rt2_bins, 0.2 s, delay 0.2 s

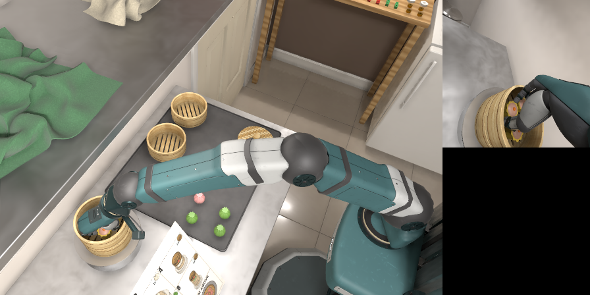R 687 365 152, 7 -17 -98, 72 69 -6, 22, tips 15 21 124, 15 72 125, 7 44 68. Base. Camera 300 545 1016, 24 -54 -81, -87 -49 7

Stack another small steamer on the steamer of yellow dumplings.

0 130 116 146 128 128 124 196 128 128 128 128 128 128 127 128 129 128 128 128
